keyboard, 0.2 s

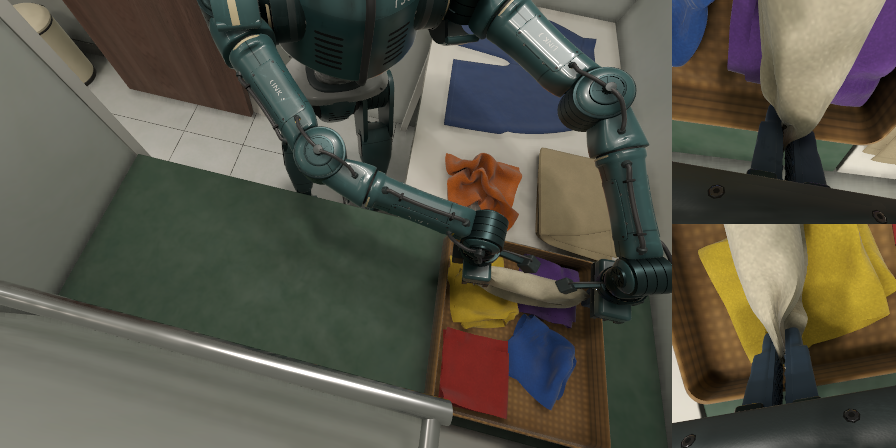R 335 665 149, 32 94 -9, -23 -2 -97, 5. L 588 667 83, 33 94 -8, 29 -3 96, 4. Base. Camera 1530, 4 93 36, 100 -5 0

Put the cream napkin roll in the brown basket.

R> f10 s1 L> f10 s1
